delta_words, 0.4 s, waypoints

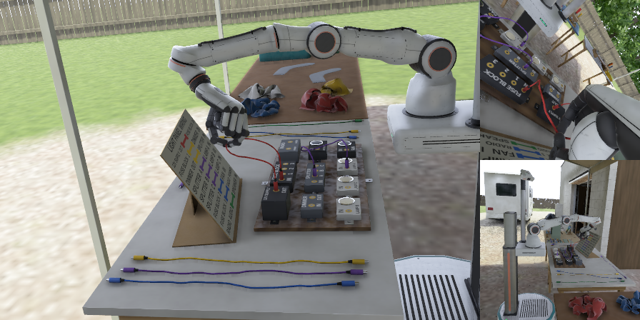R -92 504 1410, -12 95 -28, 92 0 -38, 0, tips 25 56 155, 27 73 156, 9 64 89, -14 61 80, -31 59 72. Base. Camera 687, -4 36 93, 99 11 0

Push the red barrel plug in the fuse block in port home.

R right 0 open 10t499486500i498518500m499497514r500497512l501496511
